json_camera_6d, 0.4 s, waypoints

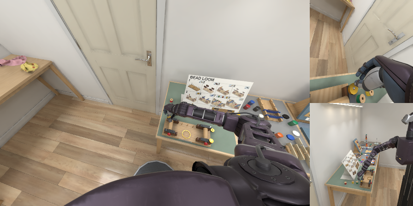R 86 77 720, 0 58 82, -53 -69 49, 7, tips 13 30 105, 20 49 105, 5 49 105, -8 34 56, -18 32 50. Base. Head -8 55. Camera 747, 0 -57 -82
{"arm": {"position": [0.086, 0.077, 0.720], "rotation": [-0.849, 0.430, -0.306, -0.528, -0.694, 0.490], "gripper": 0.007, "thumb": [0.013, 0.030, 0.105], "index": [0.020, 0.049, 0.105], "middle": [0.005, 0.049, 0.105], "ring": [-0.008, 0.034, 0.056], "little": [-0.018, 0.032, 0.050]}, "base": [0.000, 0.000, 0.000], "head": [-0.141, 0.959]}

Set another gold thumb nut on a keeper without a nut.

{"arm": {"position": [0.086, 0.074, 0.717], "rotation": [-0.849, 0.430, -0.306, -0.528, -0.694, 0.490], "gripper": 0.032, "thumb": [0.013, 0.017, 0.105], "index": [0.020, 0.062, 0.105], "middle": [0.005, 0.062, 0.105], "ring": [-0.008, 0.034, 0.056], "little": [-0.018, 0.032, 0.050]}, "base": [0.000, 0.000, 0.000], "head": [-0.143, 0.958]}
